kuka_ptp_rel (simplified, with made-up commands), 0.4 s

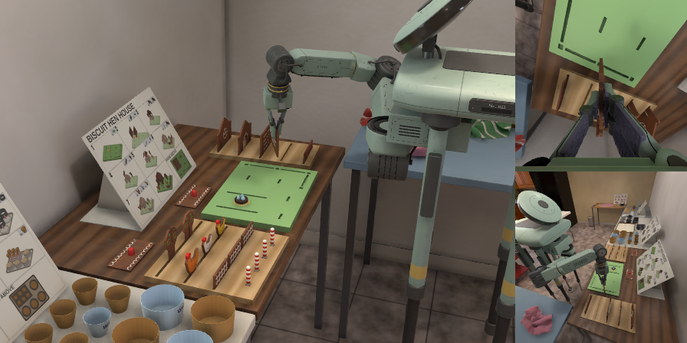R joints 83 110 -66 118 -71 103 -77, 601 -157 148, 8 -17 -98, 90 45 0, 6. Torso joints 555. Base. Camera 57 1610 926, 29 -85 -45, -95 -33 1

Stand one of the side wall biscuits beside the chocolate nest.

PTP_REL {A1 -7.41, A2 0.64, A3 2.95, A4 3.79, A5 2.04, A6 -1.10, A7 -4.38}
GRIP(7.7)
